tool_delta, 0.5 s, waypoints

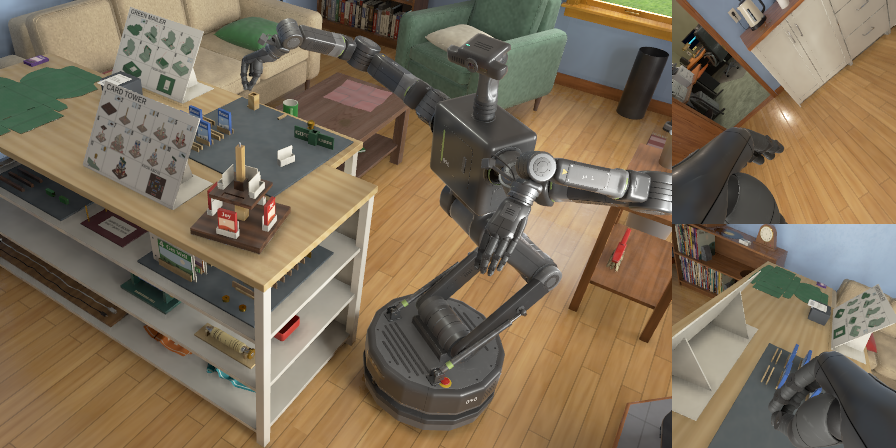R -224 871 1861, -18 95 -25, -82 0 57, 0, tips 15 43 124, 24 52 125, 7 52 125, -10 42 60, -21 40 54. L 419 890 1093, 0 100 0, 59 0 81, 96, tips 15 12 123, 21 -106 124, 4 -106 125, -13 -107 122, -28 -104 102. Base. Camera 1183, 4 60 80, 100 -7 0

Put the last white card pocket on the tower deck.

R500500500500500500500t500502499i499499500m500498499r500500500l500500500 L500500500500500500500 B499501449
